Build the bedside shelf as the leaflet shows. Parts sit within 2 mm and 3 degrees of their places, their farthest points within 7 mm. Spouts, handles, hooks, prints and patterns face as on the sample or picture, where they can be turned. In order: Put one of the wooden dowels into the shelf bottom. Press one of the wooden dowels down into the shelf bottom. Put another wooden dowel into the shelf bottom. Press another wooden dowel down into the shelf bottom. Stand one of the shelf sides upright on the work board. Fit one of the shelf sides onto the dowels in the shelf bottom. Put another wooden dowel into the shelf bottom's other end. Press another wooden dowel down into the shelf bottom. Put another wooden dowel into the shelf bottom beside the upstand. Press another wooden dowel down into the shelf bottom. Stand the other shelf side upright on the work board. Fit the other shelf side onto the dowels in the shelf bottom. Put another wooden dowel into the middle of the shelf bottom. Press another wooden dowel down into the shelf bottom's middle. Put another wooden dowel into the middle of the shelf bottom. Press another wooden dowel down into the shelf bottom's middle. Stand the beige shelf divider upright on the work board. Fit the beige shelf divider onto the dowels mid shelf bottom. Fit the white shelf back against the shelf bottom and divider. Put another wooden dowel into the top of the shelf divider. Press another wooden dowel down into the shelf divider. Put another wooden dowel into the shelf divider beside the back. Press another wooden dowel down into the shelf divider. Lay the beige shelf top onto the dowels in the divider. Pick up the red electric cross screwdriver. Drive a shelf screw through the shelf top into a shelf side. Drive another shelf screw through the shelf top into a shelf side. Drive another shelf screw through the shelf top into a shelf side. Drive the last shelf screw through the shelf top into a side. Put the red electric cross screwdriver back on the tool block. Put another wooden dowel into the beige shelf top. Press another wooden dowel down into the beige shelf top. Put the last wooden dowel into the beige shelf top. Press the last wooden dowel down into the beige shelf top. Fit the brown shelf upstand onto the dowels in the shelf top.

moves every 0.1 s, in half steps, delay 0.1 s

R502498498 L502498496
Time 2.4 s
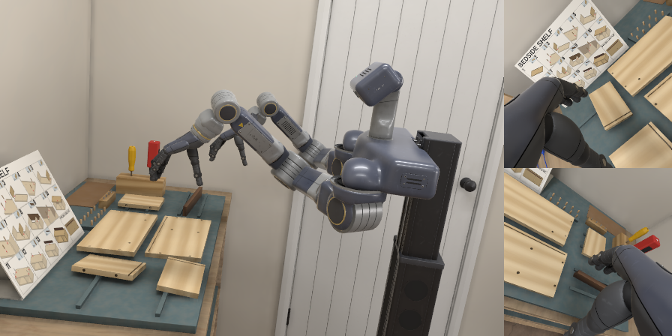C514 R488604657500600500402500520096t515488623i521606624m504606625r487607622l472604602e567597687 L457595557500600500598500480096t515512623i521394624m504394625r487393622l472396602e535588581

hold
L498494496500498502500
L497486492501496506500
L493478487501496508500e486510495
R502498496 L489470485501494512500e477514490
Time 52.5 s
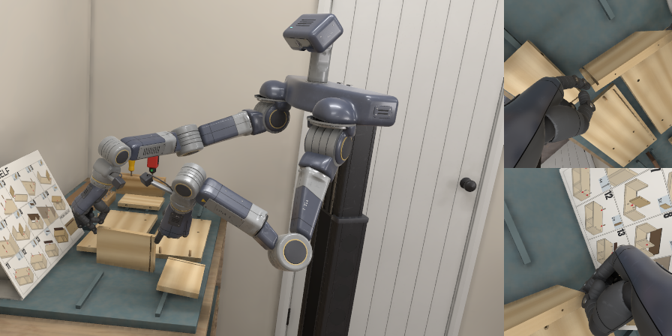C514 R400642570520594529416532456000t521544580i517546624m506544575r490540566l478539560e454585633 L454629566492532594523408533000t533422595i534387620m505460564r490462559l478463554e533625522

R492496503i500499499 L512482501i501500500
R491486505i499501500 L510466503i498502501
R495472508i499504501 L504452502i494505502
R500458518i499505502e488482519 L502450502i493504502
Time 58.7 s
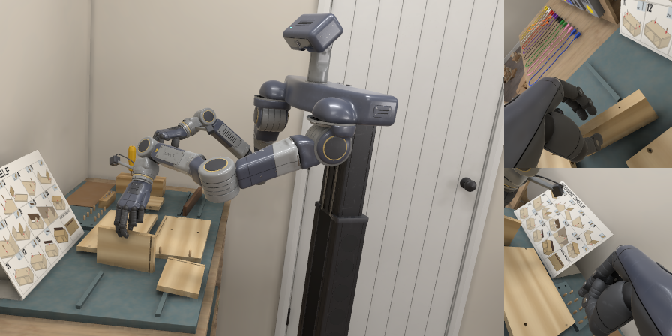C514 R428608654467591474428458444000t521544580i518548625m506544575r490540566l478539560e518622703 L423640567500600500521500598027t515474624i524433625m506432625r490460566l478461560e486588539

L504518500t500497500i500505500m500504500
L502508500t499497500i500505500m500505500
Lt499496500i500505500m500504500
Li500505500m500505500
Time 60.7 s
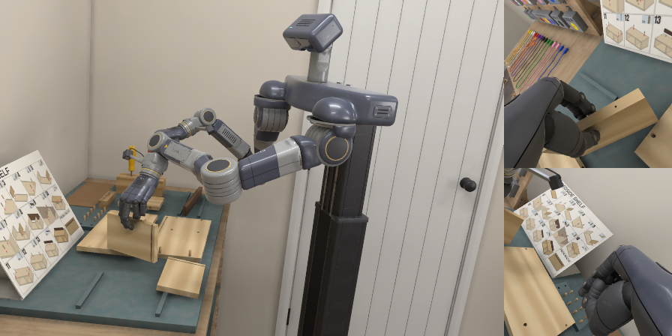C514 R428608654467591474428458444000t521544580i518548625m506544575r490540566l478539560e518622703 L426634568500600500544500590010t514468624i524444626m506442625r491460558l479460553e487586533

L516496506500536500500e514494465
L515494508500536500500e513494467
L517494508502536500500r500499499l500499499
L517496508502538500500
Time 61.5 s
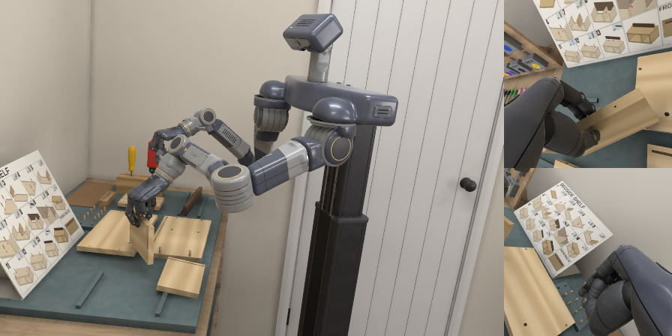C514 R428608654467591474428458444000t521544580i518548625m506544575r490540566l478539560e518622703 L432633572500600500585500552010t514468624i524444626m506442625r490458556l478458551e495586519

L515496508502538500500
L515498508502538500500
L518498506500536500500
L517496508500536500500
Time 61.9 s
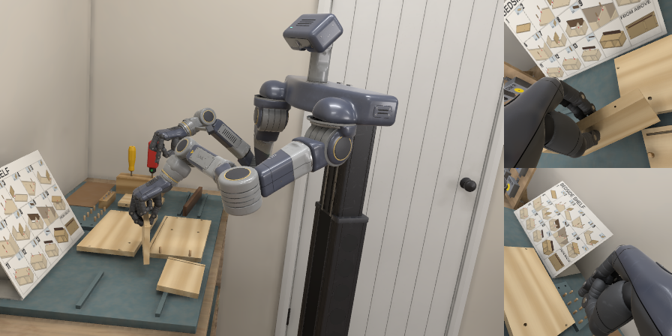C514 R428608654467591474428458444000t521544580i518548625m506544575r490540566l478539560e518622703 L435633574500600500597500526010t514468624i524444626m506442625r490457556l478458551e499585512

L515498508502536500500e521492474
L515498508502538500500e521490474
L515498508500538500500e521494476
L515498508500536500500t504483494i497511495e518494480
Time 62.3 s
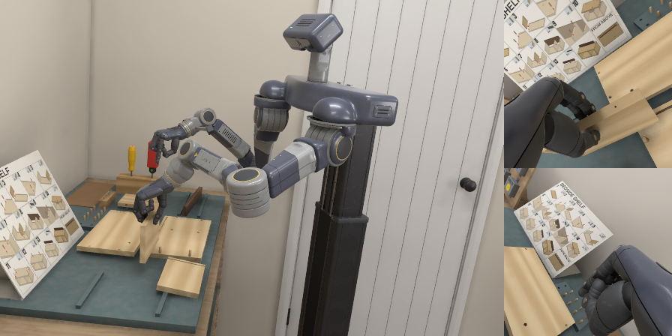C514 R428609654467591474428458444000t521544580i518548625m506544575r490540566l478539560e518622703 L438633576500600500600500498010t514468624i524444626m506442625r490457556l478458551e504584507

L516498506500536500500e518492480
L517496508500536500500e516490482
L517496508502536500500e516490483
L515498508502538500500e514490485
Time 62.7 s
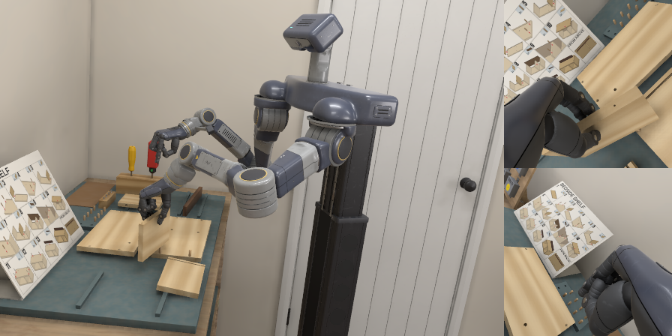C514 R428608654467591474428458444000t521544580i518548625m506544575r490540566l478539560e518622703 L441633578500600500596500471010t515468624i523444625m506443625r490457556l478458551e507582503

L515498508500538500500e509490489
L515498508500536502500e507488491
L515498508500536502500e507492493
L515498508500538500500
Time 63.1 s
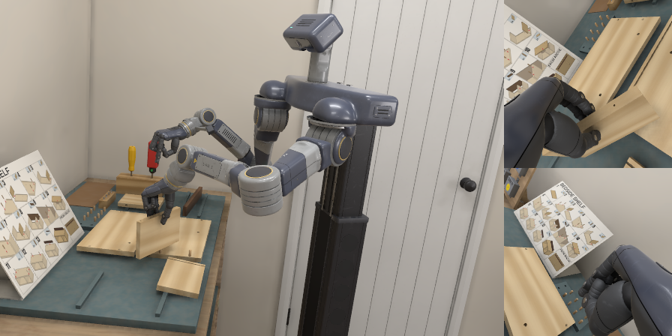C514 R428608654467591474428458444000t521544580i518548625m506544575r490540566l478539560e518622703 L443633579500600500584500445010t515468624i523444625m506443625r490457556l478458551e510580500

L515498508502538500500
L515498508500538500500
L517498508500538500500
L517498508500536500500
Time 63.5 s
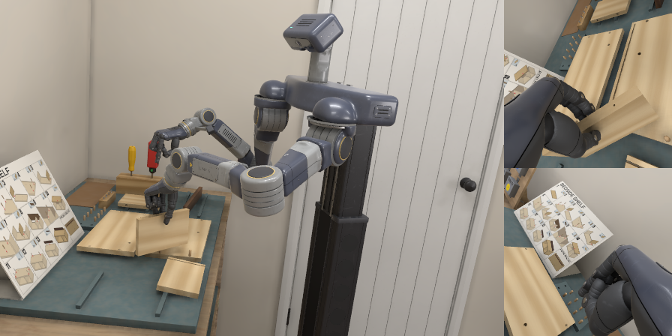C514 R428608654467591474428458444000t521544580i518548625m506544575r490540566l478539560e518622703 L446633581500600500565500424010t515468624i523444625m506443625r490457556l478458551e511580499

L515498508500536500500
L515498508500538500500t502483495i498511496
L515498508500538500500e489502509
L515498510500538500500
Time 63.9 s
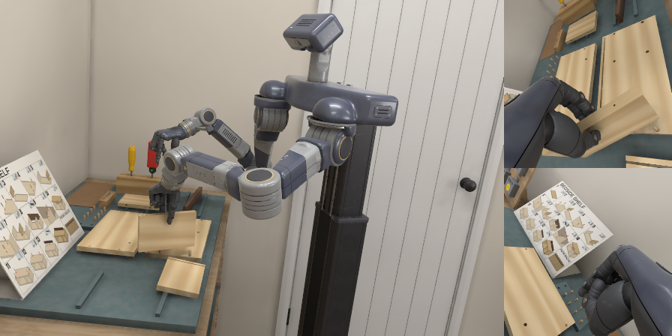C514 R428608654467591474428458444000t521544580i518548625m506544575r490540566l478539560e518622703 L449633583500600500541500409010t515468624i524444625m506443625r490457556l478458551e510582501

L515498508500538500500
L517498508500538500500
L517498508500536500500
L513498507500532500500
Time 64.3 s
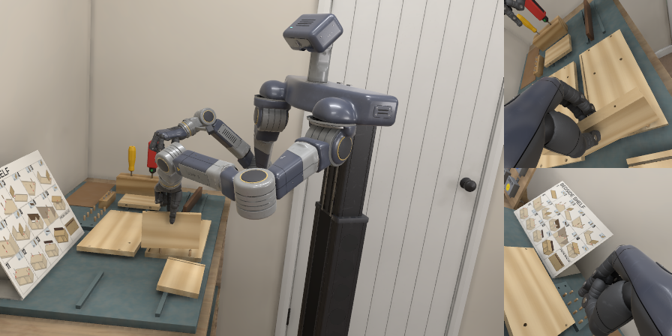C514 R428608654467591474428458444000t521544580i518548625m506544575r490540566l478539560e518622703 L452633585500600500514500401010t515468624i524444625m506443625r490457556l478458551e507583503

L512498505500528500500
L510496503500520500500e489496509
L508498503500512500500e491492505
hold
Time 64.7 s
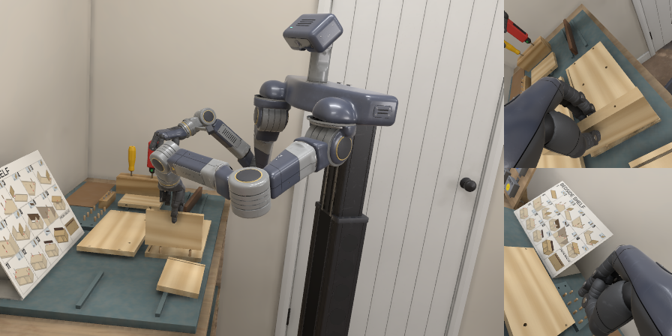C514 R428608654467591474428458444000t521544580i518548625m506544575r490540566l478539560e518622703 L454633586500600501495501400010t515468624i524444625m506443625r490457556l478458551e504584506

hold
hold
L502498498500498500500
L504500500500494502500
L504500502500492502500
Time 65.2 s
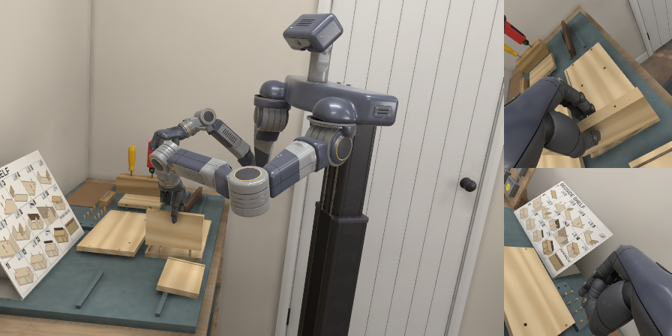C514 R428608654467591474428458444000t521544580i518548625m506544575r490540566l478539560e518622703 L454633586501600500495500400010t515468624i524444625m506443625r490457556l478458551e504583506

L504500502502492500500
L504502500
L502504500500496502500
hold
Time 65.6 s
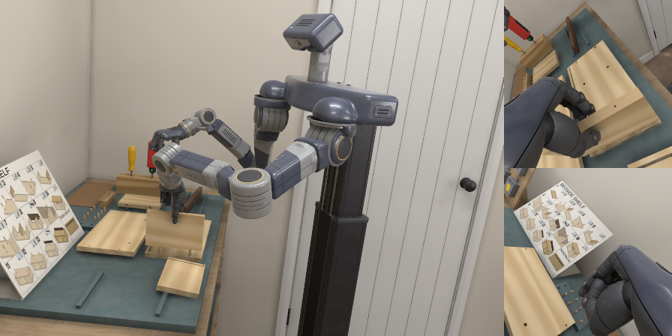C514 R428608654467591474428458444000t521544580i518548625m506544575r490540566l478539560e518622703 L455634587500600501500501400010t515468624i524444625m506443625r490457556l478458551e505584505

L502500498
hold
L504500498
hold
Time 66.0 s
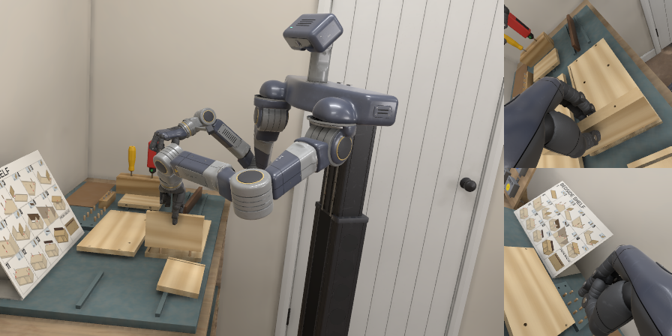C514 R428608654467591474428458444000t521544580i518548625m506544575r490540566l478539560e518622703 L454634587499600501501501400010t515468624i524444625m506443625r490457556l478458551e505584505

L504500500
hold
L504500502
L502500502
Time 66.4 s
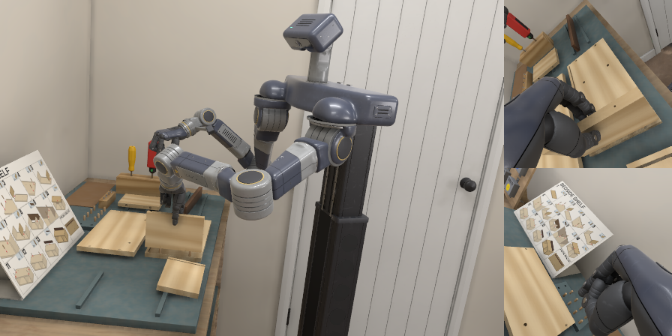C514 R428608654467591474428458444000t521544580i518548625m506544575r490540566l478539560e518622703 L455635587499600501501501400010t515468624i524444625m506443625r490457556l478458551e506584505

hold
L500500498
L502502498
L502504498
L502506498
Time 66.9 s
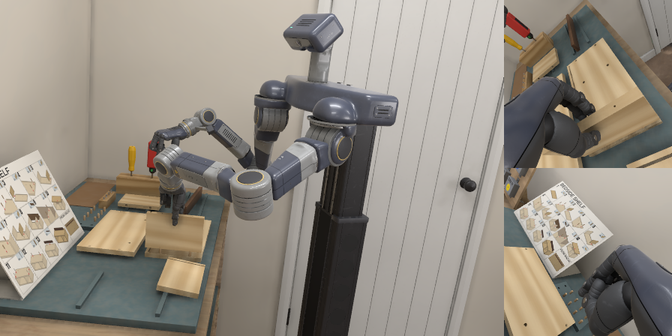C514 R428608654467591474428458444000t521544580i518548625m506544575r490540566l478539560e518622703 L455635587499600501501501400010t515468624i524444625m506443625r490457556l478458551e505585505

L502506498
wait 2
Lt503477492i497513495m500509496l500500501
L502504500t505462481i496521490m499517490r500500501
L502510500t508450468i494528484m498523485
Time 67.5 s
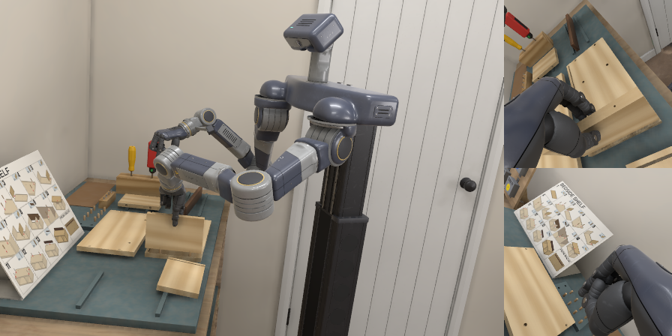C514 R428608654467591474428458444000t521544580i518548625m506544575r490540566l478539560e518622703 L455636587499600501501501400010t515468624i523444625m506443625r490457556l478458551e506585505

L502514498t509450468m498523485
L500516498t509450468i495529484r500500499
L502522500l501500499
L502526500m498523486
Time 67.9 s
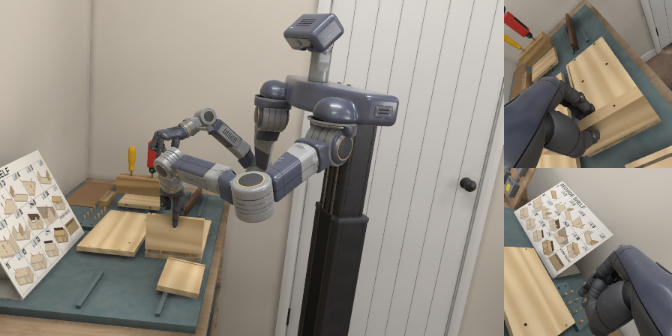C514 R428608654467591474428458444000t521544580i518548625m506544575r490540566l478539560e518622703 L455637587499600501501501400008t515467624i524444625m506443624r490457557l478458552e506586506

L502526500
L502528500t509450467i494527485m498524485
L502530500
L502528500
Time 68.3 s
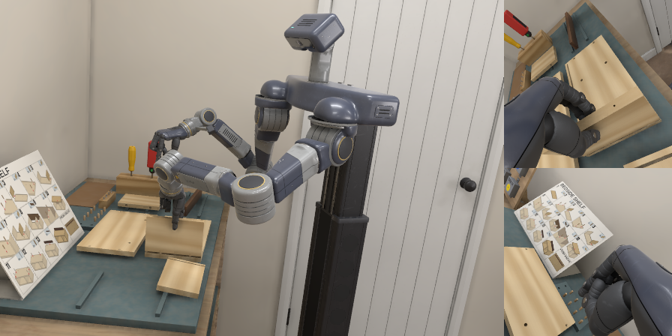C514 R428608654467591475428458444000t521544580i518548625m506544575r490540566l478539560e518622703 L455639587499600501501501400008t515467624i524445625m507444624r490457556l478458551e506587506

hold
hold
L502518498t504471488i497514494m499513494
L502512498t500499500i500500501m500501500
R500500500 L502506500t500501500i500499500m500499500e496494500
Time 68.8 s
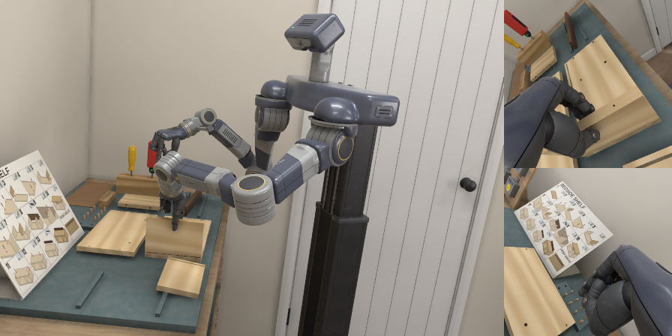C514 R428608654467591474428458444000t521544580i518548625m506544575r490540566l478539560e518622703 L455639587499600501501501400008t514467624i523445625m507444624r490457556l478458551e506588506

L502500500t500502500i501497500m500497500
L502494498t500502499i500497499m500497499
L504492498t500505499i500491499m500492500r500501502l500501501
L504488500500502500500t500506500i500490500m500491501r500503503l500502505
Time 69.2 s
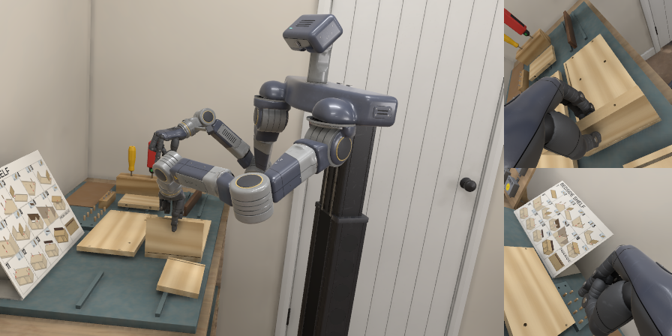C514 R428609654467591474428458444000t521544580i518548625m506544575r490540566l478539560e518622703 L454640587499600501501501400015t515471624i523442625m507441624r490457556l478458551e506587506

L502480500t500504500r500502506l500501504
L502466498500504500500r500501504l501502504
L503456494500506498500t501499500r500500503l501501504
L504466482i501500500r500500502l501501504
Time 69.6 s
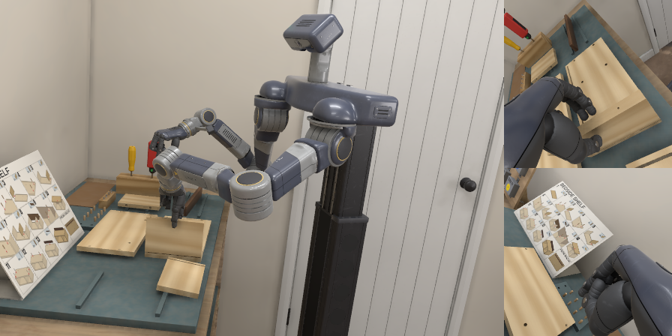C514 R428608654467591474428458444000t521544580i518548625m506544575r490540566l478539560e518622703 L454635587499600501499501400028t514476624i523432625m507432625r490460561l478460555e505585506

L505482470498502500500r500500502l500500503
L505494470m499500500r500500502e511492487
L504500480r500500502l500500501e509496491
L503504490r500500502e504500496
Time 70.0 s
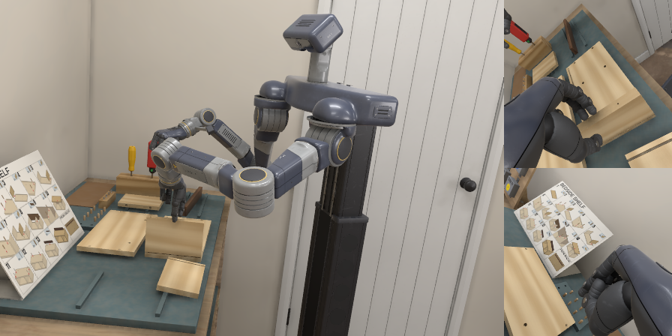C514 R428608654467591474428458444000t521544580i518548625m506544575r490540566l478539560e518622703 L455630582500600500497500400028t515475624i524432625m507432625r490460564l479461559e506582503

hold
L502500500r500500501
hold
hold
hold
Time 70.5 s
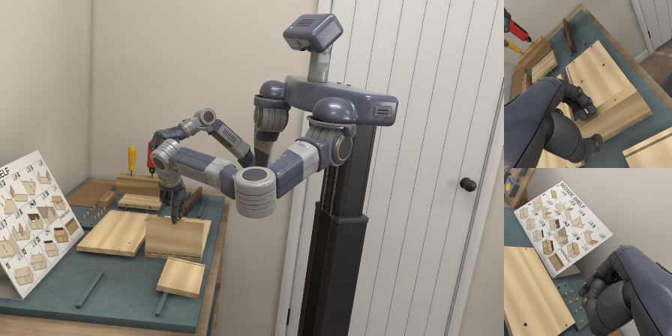C514 R428609654467591474428458444000t521544580i518548625m506544575r490540566l478539560e518622703 L455631581500600500497500400028t515475624i524432625m506432625r490460566l479461559e507582503

L502504498
L502514500
L502522500
L502530498
L502536496i500497501m501497501
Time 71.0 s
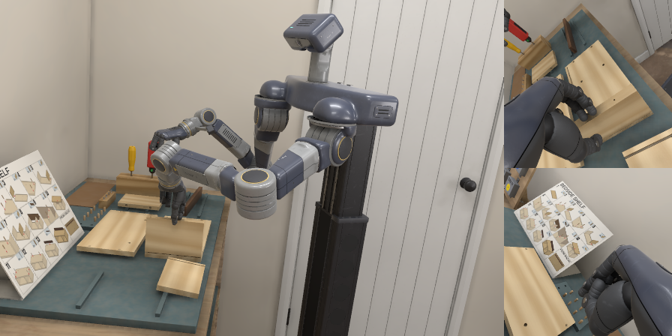C514 R428608654467591474428458444000t521544580i518548625m506544575r490540566l478539560e518622703 L455632581500600501497501400026t515475624i524434624m506434624r490460566l479461559e507583503

L501538494
L501538492i500494503m501494503
L501538492i500493503
L501540492i500492504m501492504
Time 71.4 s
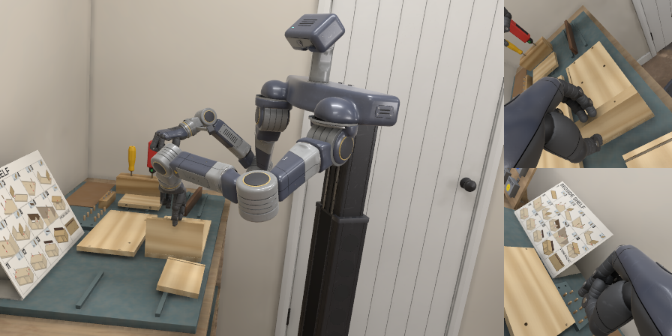C514 R428608654467591474428458444000t521544580i518548625m506544575r490540566l478539560e518622703 L455633582500600503497503400024t515475624i524436623m506436623r490460566l479461559e508585504

Li500491504m501491504
L501542490i500489504m501490504
Li500488504m501490504
Li500487504m501490504
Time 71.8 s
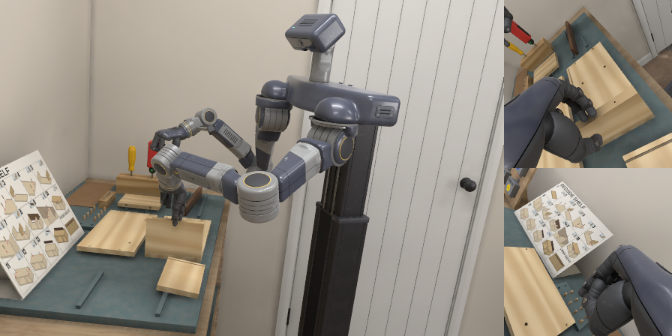C514 R429608654466591474429458444000t521544580i518548625m506544575r490540566l478539560e518622703 L455633582500600504497504400024t515475624i523437624m506435624r490460566l479461559e508585504

Li500486504m500490504
Li501486504m500489504
Li501485504
Li501485503
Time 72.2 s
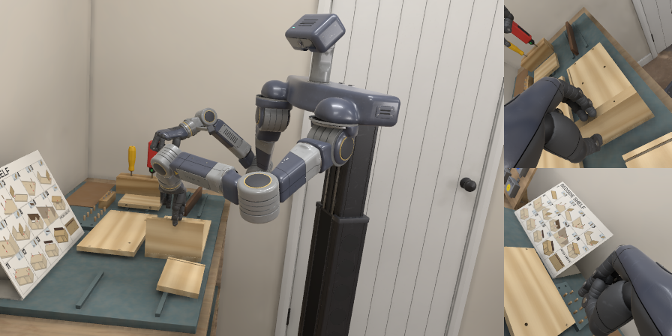C514 R429608654466591474429458444000t521544580i518548625m506544575r490540566l478539560e518622703 L455632582500600504497504400025t515475624i523435625m506433625r490460566l479461559e508585503

L500542496t500503501i501481502m501487503
L500536496i501480502m501487503
L500524498i501479501m501487502
L502508500t500501500i501480502
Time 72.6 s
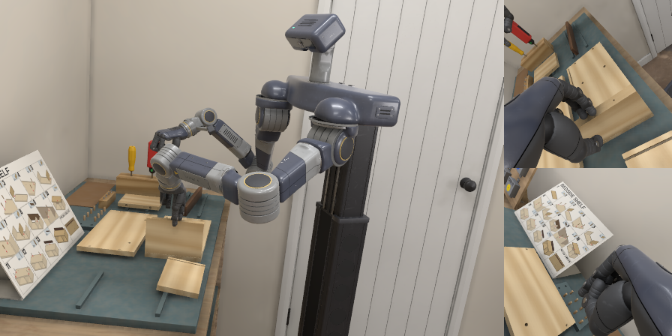C514 R428608654466591475429458444000t521544580i518548625m506544575r490540566l478539560e518622703 L455632581500600504497504400031t515477625i523432625m506429625r490460566l479461559e508585503

L502488504i501481501
L503462506
L504448504i500505499m500503500e490466497
L506456501i500514499m499509499e492470497
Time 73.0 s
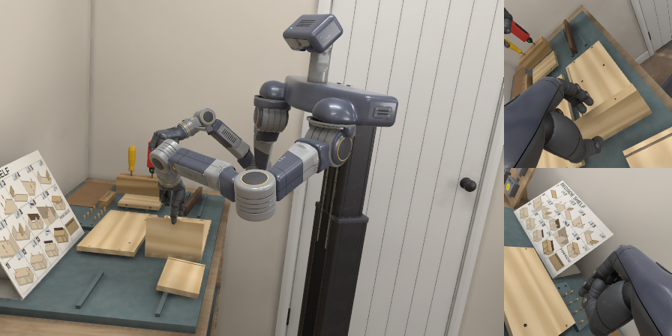C514 R427609654467591475428458444000t521544580i518548625m506544575r490540566l478539560e518622703 L455629581500600501497501400047t515478625i524413627m507418627r490460566l479461559e507583503

L504474498i499515499m499509498e494482499
L502488498m499506498
hold
Lm500501500
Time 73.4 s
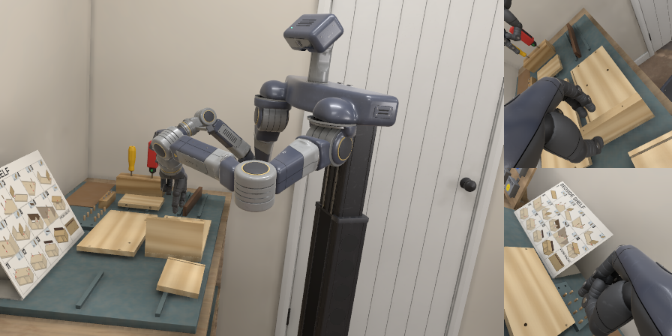C514 R428608654467591474428458444000t521544580i518548625m506544575r490540566l478539560e518622703 L455622581500600500497500400035t515478625i524427626m506427626r490460566l479461559e506578503

hold
hold
hold
B500500495
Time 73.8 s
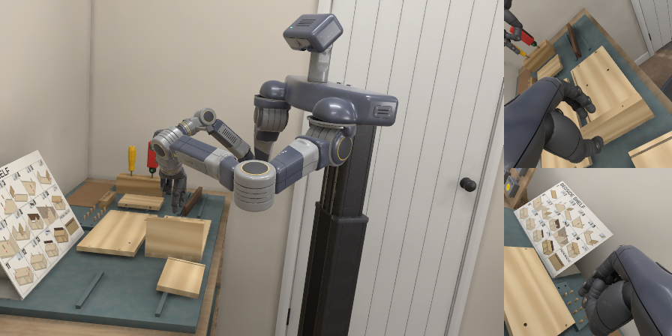C514 R428608654467591474428458444000t521544580i518548625m506544575r490540566l478539560e518622703 L455622581500600500497500400034t515478625i523428626m506428625r490460566l479461559e506578503

B500500485
B500500474
B500500464
B500500454
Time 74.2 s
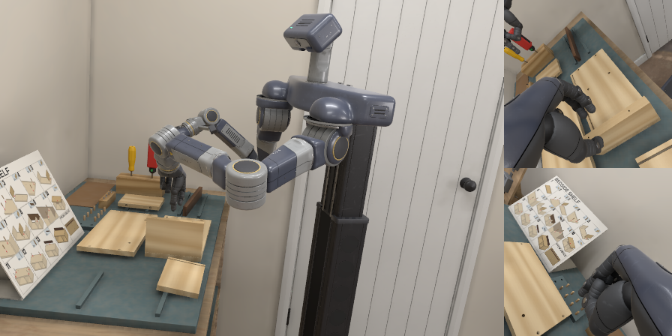C514 R430608661465591476425458448000t521544580i518548625m506544575r490540566l478539560e522622705 L453622586500600500491500400034t515478625i523428626m506428625r490460566l479461559e502578505

B500500446
B500500439
B500500432
B500500427
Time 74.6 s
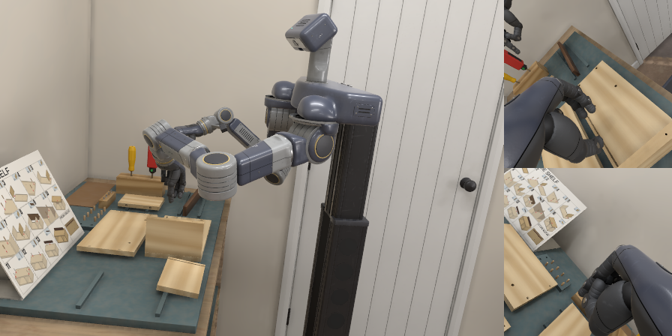C514 R440608682462591483418458462000t521544580i518548625m506544575r490540566l478539560e537622709 L450622605500600500474500403034t515478625i523428626m506428625r490460566l479461559e485579515

B500500424
B500500422
B500501421
B500501422
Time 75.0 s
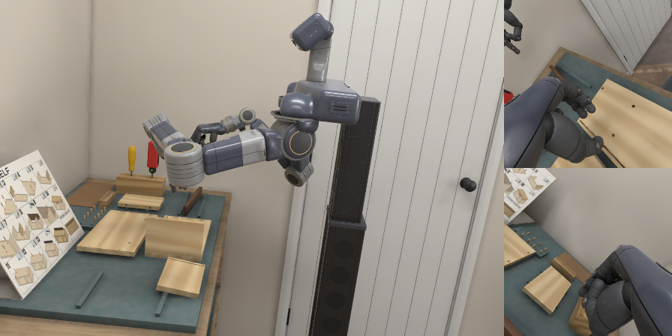C514 R459609707459591492411458482000t521544580i518548625m506544575r490540566l478539560e559622711 L451622630500600500452500412034t515478625i523428626m506428625r490460566l479461559e464578534

B500500424
B500500428
L502500498 B500500434
B500500441
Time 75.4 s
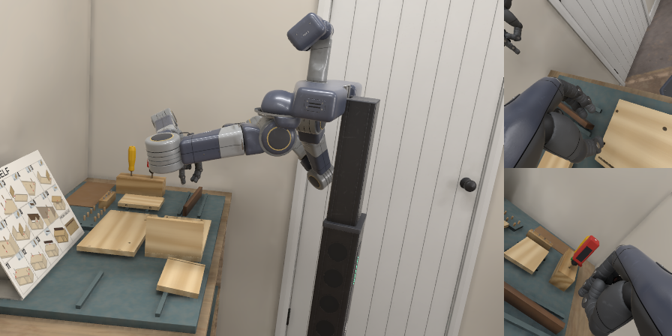C514 R483609727458591501409458503000t521544580i518548625m506544575r490540566l478539560e581622708 L457622653500600500434500425034t515478625i523428626m506428625r490460566l479461559e448578557

B500500448
B499500456
B500500466
B500500477
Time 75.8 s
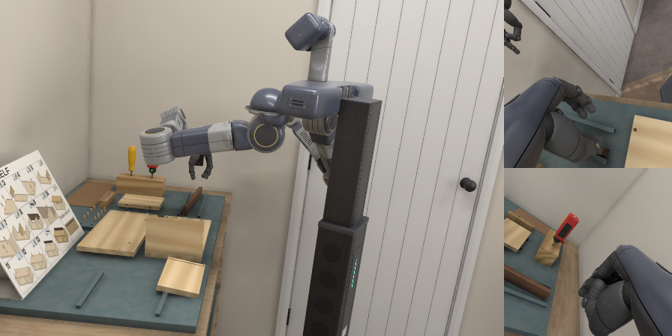C514 R500609737459591508411458516000t521544580i518548625m506544575r490540566l478539560e596622702 L464623668500600500423500436034t515478625i523428626m506428625r490460566l479461559e440579576

B500500487
hold
hold
hold
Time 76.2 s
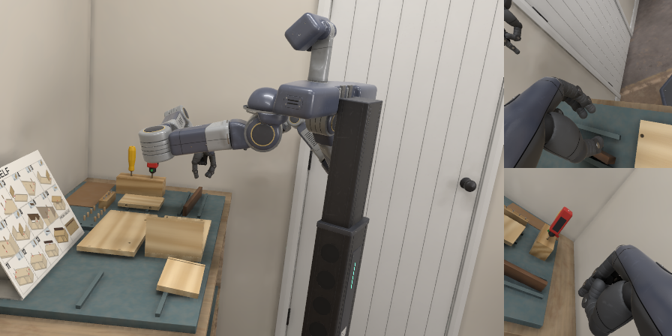C514 R505609738459591509411458519000t521544580i518548625m506544575r490540566l478539560e600622700 L466622671500600500421500438034t515478625i523428626m506428625r490460566l479461559e439579581

hold
hold
L494502497500496500500t500495500i500506500m500505500
L484506496500492500500
L468510495500484500500t500495500i500506500m500506500
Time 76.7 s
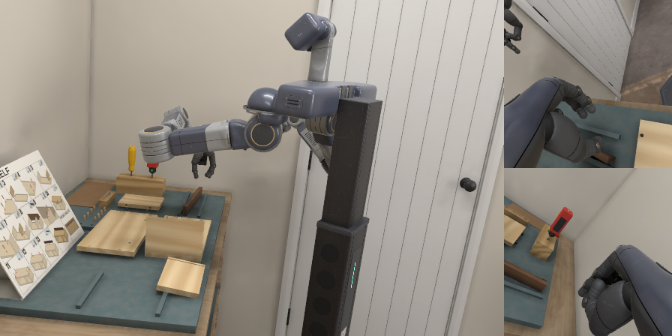C514 R504609738459591509411458519000t521544580i518548625m506544575r490540566l478539560e600622700 L465623671500600500422500438033t515477625i523430626m506429626r490460566l479461559e439579581

L453514491500476500500t500496499i500503499m500502499
L439520490500470500500t501485496i499508498m500507497r500500498l500500498
L431524491500466500500t500496499i500503499m500502499r499500500l501500500e503506470
L429526491500464500500t501490498i500506499m500505499r500500498l500500498e503504472
